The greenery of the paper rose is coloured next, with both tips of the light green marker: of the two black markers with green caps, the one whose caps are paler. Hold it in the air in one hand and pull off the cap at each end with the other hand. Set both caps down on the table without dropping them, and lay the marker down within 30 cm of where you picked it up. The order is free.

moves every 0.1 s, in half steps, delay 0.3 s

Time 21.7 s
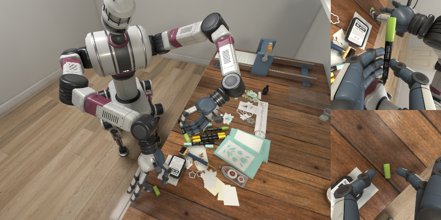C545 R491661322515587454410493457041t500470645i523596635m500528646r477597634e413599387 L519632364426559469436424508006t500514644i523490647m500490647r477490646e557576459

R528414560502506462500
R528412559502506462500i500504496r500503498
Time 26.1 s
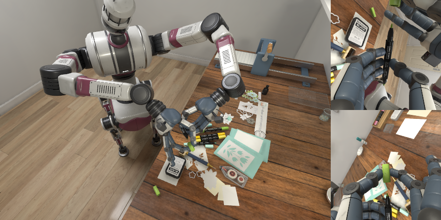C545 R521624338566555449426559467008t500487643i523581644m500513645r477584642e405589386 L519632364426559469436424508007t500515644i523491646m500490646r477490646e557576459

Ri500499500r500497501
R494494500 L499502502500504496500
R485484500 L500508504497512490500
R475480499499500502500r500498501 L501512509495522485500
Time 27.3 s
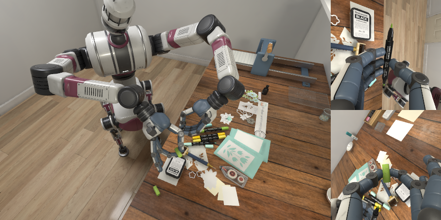C545 R509627333561564452420546461008t500487643i523577645m500513645r477577645e398587385 L520639370436576489428446543007t500515644i523491646m500490646r477490646e551575453

R464544471497490525500 L500524517490540472500
R464544471497490525500 L500524517489540474500
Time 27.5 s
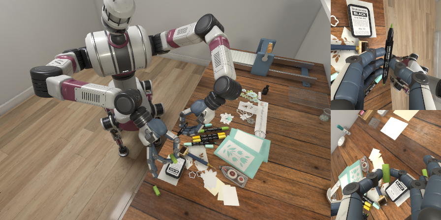C545 R505631330557568454419539457008t500487643i523577645m500513645r477577645e397589385 L520642371443582495430455555007t500515644i523491646m500490646r477490646e549574451

R464544471497488525500 L500522517489540474500
R464544471497488525500 L500524517491540473500
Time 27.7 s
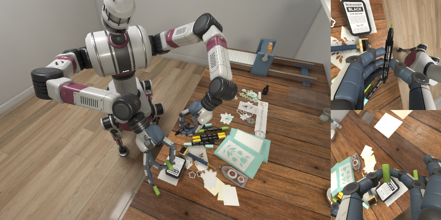C545 R501636327552572455417531454008t500487643i523577645m500513645r477577645e397591384 L520644373451587500434463566007t500515644i523491646m500490646r477490646e547573450

R465542469497490523500 L500524517490540472500e484480502
R464542471497490523500 L499522519490538472500e487480506
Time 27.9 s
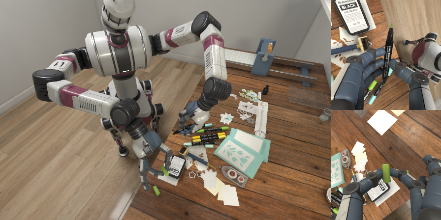C545 R497641324548576456417523450008t500487643i523578645m500513645r477577645e398592384 L520647375460591503442472576007t500515644i523491646m500490646r477490646e545571450

R466542471497490525500 L499524519490538472500e484480502
R464546471497490525500 L499526519491538473500e479476504
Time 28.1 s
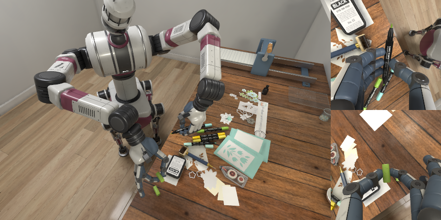C545 R493645321543580457417516446008t500487643i523577645m500513645r477577645e398595383 L521650377469595505451480585007t500515644i523491646m500490646r477490646e543569449

R464544471495490524500 L500526517491538475500
R468544477496490522500 L498530516493532480500
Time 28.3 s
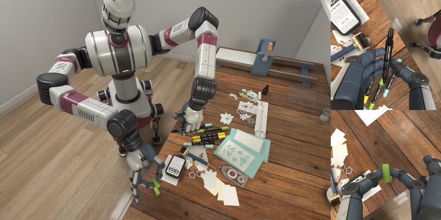C545 R489650318538583458418508443008t500487643i523578645m500513645r477577645e399596383 L521652379480598504462488592007t500515644i523491646m500490646r477490646e542567450

R478542480496490520500 L498534510495522485500
R485544488498492516500 L500542506497512490500
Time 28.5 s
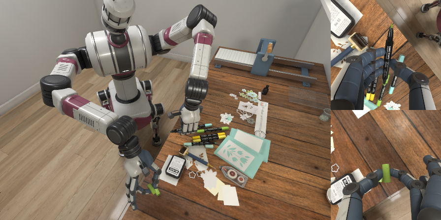C545 R486655315532585459420501440008t500487643i523578645m500513645r477577645e401599383 L521655381490599503475494597007t500515644i523491646m500490646r477490646e539565450

R492544493497496512500 L501546503
R499540497500498506500 L500544500
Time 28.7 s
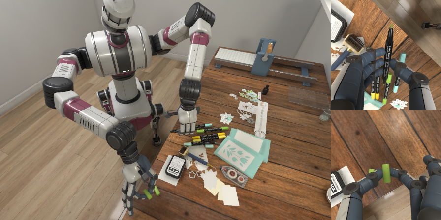C545 R482659312527587459423494437008t500487643i523578645m500513645r477577645e402601383 L521658382497600501485498599007t500515644i523491646m500490646r477490646e537563450

R502530501 L500536500
R500522500 L500524500498500499500
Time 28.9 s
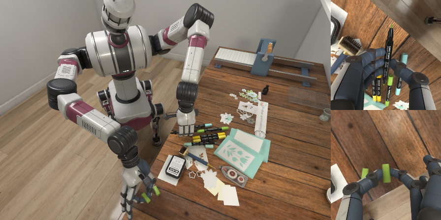C545 R481664311523588459425489435008t500487643i523578645m500513645r477577645e404603383 L521663383500600501488499599007t500515644i523491646m500490646r477490646e536563449

R498516499 L500516500
R500510500
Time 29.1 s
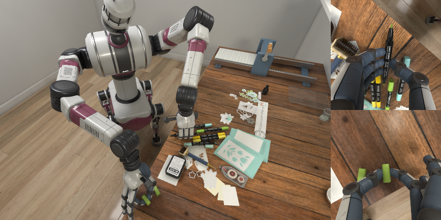C545 R481668311522588459426488434008t500487643i523578645m500513645r477577645e406605383 L521667383500600501488499599007t500515644i523491646m500490646r477490646e536565448

L500504500
Rt500532480m500450457
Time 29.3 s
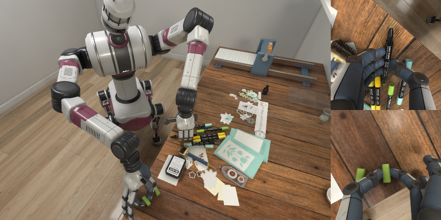C545 R481670311522588459426488434007t500487643i523578645m500513645r477577645e406607383 L521669383500600500488500599007t500515644i523491646m500490646r477490646e536566447

hold
hold
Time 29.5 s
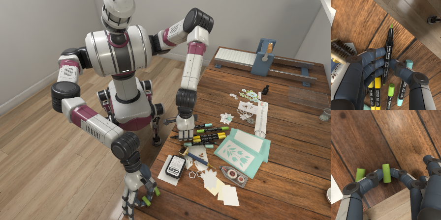C545 R481670311522588458426488434007t500488642i523578645m500513646r477577645e406607383 L521670383500600500488500599007t500515644i523491646m500490646r477490646e536566446

R498504499t500517492m500469483 L500502500t500481491i500512494m500512495r500511496
Rt500500499m500499500 L500504500t500500501i500501500m500501500r500501500
R500502500t500499500m500501500 Lt500502500i500499500m500499500r500499500
Rt500497500m500502499 Lt500502500i500497500m500497500r500497500
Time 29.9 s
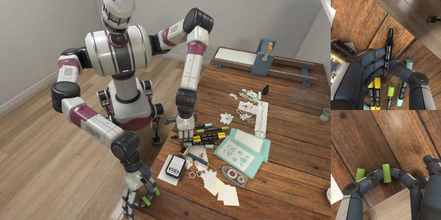C545 R481670311522588458426488434007t500488642i523578645m500513646r477577645e406607383 L521670383500600500488500599007t500515644i523491646m500490646r477490646e536566446

Rt500496500m500502499 Lt500503500i500496500m500496500r500496500
R500500500t500492501i500507497m500504499r500507496 L500502500t500507500i500490500m500490500r500492500
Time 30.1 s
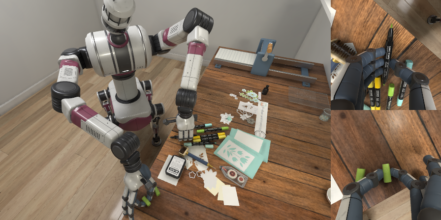C545 R481670311522588459426488434009t500488642i523578645m500514646r477577645e406607383 L521670383500600500488500599008t500515645i523490647m500490647r477489647e536566446

R500486500t500488503i500513493m500505500r500514492 L500488500t500508500i500489500m500489500r500491500
R500468500t500486503i500518490r500519488 L500472500t500509500i500489500m500489500r500491500
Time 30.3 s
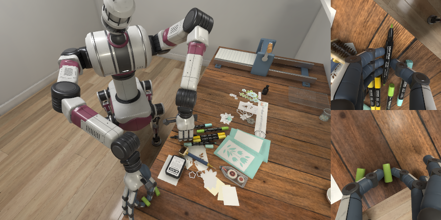C545 R481670311522588459426488434012t500487642i523578645m500517647r477577645e406607383 L521670383500600500488500599011t500517645i523489647m500489647r477488647e536566446

R497446503494500498500t500491503i500516490r500516490 L499452502494500500500t500503500i500496500m500496500r500497500
R491436512490500494500t500498501i500513491r500513491 L500444504488500497500t500499500m500501500e511468537
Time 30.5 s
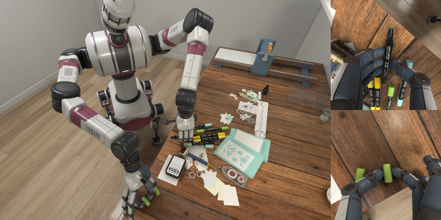C545 R481670311522588459426488434015t500486642i523578644m500518646r477578645e406607383 L521670383500600500488500599014t500518644i523487646m500486646r477485646e536566446

R485434522483500489500i500508494r500507495 L499450508478500496500i500502500e536476551
R478436534478500485500r500504497 L498460510470500494500r500501500e567500559
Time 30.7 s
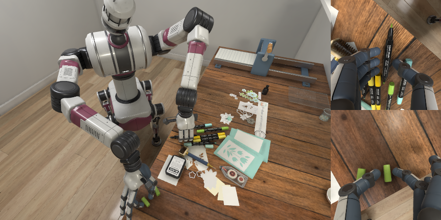C545 R481667311522588459426488434025t500478644i523588639m500521646r477589639e406606383 L521668383500600500488500599027t500523645i523479646m500479647r477480646e536565447

R472438543474500483500i500502498 L497466512464500492500e582516565
R471440546474500483500r500501499 L498468510462500492500e577524561
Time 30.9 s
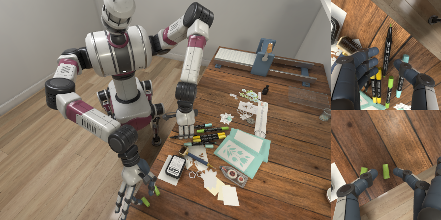C545 R480660312524586455425487435030t500474645i523598634m500522646r477598633e402601383 L521662383501600496488505599029t500524645i523478646m500478647r477478646e536561451

R475452542478500485500i500502498 L497470512461500491500e566526556
R483464532484498487500 L497472512460500493500e558528553
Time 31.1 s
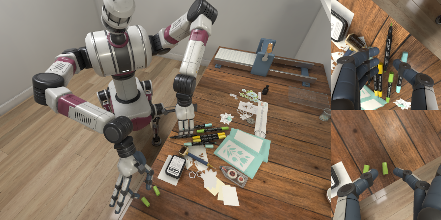C545 R478654315528581448425485436029t500476645i523601630m500522646r477601630e393594383 L521657384503599485489515598026t500523645i523479646m500479646r477479646e543560457

R491482518r500502498 L498474510460500493500e548526547
Rr500502498 L498472510461500491500e543532539
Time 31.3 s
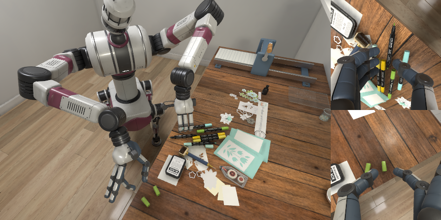C545 R475647319533573440424483438029t500476645i523601631m500522646r477602630e384588384 L521654385506596472489529595025t500522645i523479646m500480646r477479646e551563464

R500500500500500500500 L498474510462500492500e545544533
L498476510464500492500e543554526
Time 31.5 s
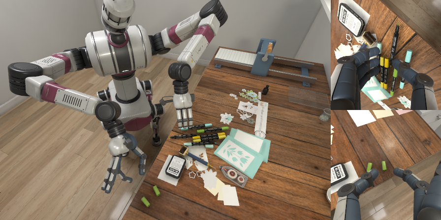C545 R473643323536568436423483439029t500476645i523600631m500522646r477601631e378586384 L520651386509591458490542590025t500522645i523479646m500480646r477479646e557566469

L499478508468502494500e537554521
L500482506474500494500e529546514
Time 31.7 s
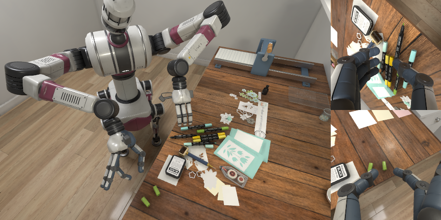C545 R473641324537567435423483438029t500476645i523601631m500522646r477601631e377585385 L520647387512583446492555583025t500522645i523479646m500480646r477479646e562569474

L501490503486500497500
L500500500
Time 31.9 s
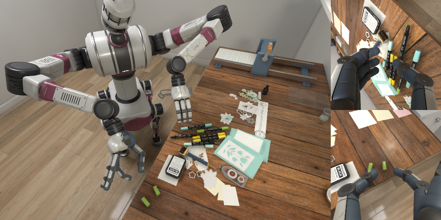C545 R473642324537567435423483438029t500476645i523601631m500522646r477601631e377585384 L520645388514575436493565575025t500522645i523479646m500480646r477479646e566574477

hold
hold
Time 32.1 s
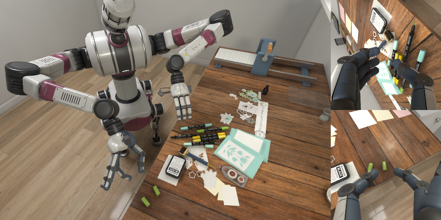C545 R473641324537567435423483438029t500476645i523601631m500522646r477601631e377585385 L520642388515568428495573568025t500522645i523479646m500480646r477479646e569579479

hold
hold
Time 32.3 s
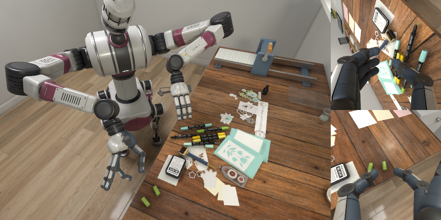C545 R473642324537567436423483438029t500476645i523601631m500522646r477601631e377585385 L520642388515567427495574567025t500522645i523479646m500480646r477479646e570580479

hold
hold
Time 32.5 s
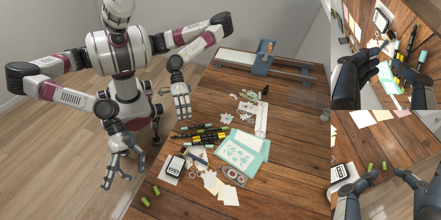C545 R473641324537567435423483438029t500476645i523601631m500522646r477601631e377585385 L520642388515567427495574567025t500522645i523479646m500480646r477479646e570580479

hold
hold
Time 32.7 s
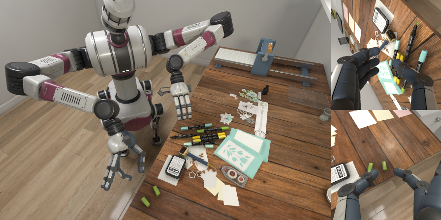C545 R473642324537567436423483438029t500476645i523601631m500522646r477601631e377585385 L520642388515567427495574567025t500522645i523479646m500480646r477479646e570580479

hold
hold
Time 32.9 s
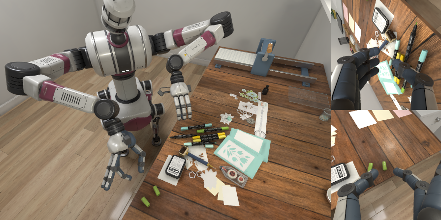C545 R473642324537567435423483438029t500476645i523601631m500522646r477601631e377585385 L520642388515567427495574567025t500522645i523479646m500480646r477479646e570580479

hold
hold
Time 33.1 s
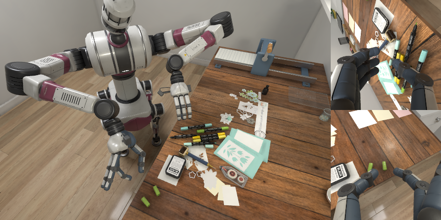C545 R473642324537567435423483438029t500476645i523601631m500522646r477601631e377585385 L520642388515567427495574567025t500522645i523479646m500480646r477479646e570580479

hold
hold
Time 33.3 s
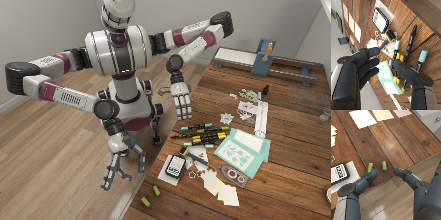C545 R473642324537567435423483438029t500476645i523601631m500522646r477601631e377585385 L520642388515567427495574567025t500522645i523479646m500480646r477479646e570580479

done
